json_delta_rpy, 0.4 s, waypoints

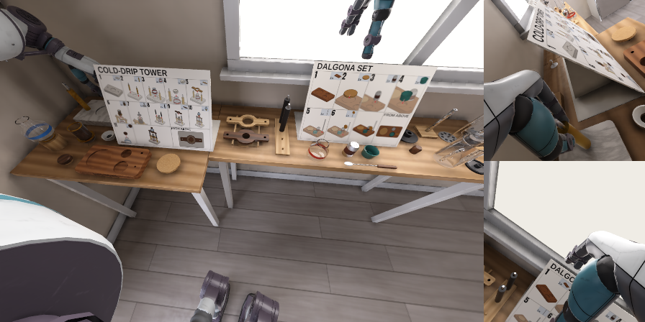R 781 -78 382, -1 1 -100, 94 34 0, 119, tips 21 -14 152, 30 130 154, 6 130 155. L 607 803 132, 0 -1 -100, -40 92 0, 7, tips 22 -38 153, 24 -75 154, 9 -56 79. Base. Camera 220 25 552, 52 19 -83, 35 -94 0

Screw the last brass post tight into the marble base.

{"right": {"position": {"x": -0.1, "y": 0.0, "z": 0.2}, "thumb": {"thumb_x": -0.1, "thumb_y": 0.1, "thumb_z": 0.0}, "middle": {"middle_x": -0.1, "middle_y": 0.0, "middle_z": 0.0}}, "left": {"position": {"x": -1.8, "y": 1.1, "z": -0.8}, "rotation": {"roll": 0.2, "pitch": 0.3, "yaw": 29.2}, "grip": 0.08, "thumb": {"thumb_x": 0.6, "thumb_y": 1.7, "thumb_z": 0.1}, "index": {"index_x": -0.8, "index_y": -1.8, "index_z": 0.2}, "middle": {"middle_x": 0.0, "middle_y": 0.2, "middle_z": -0.2}}, "base": {"forward": 0.2, "left": -0.1, "turn_left": 0.0}}
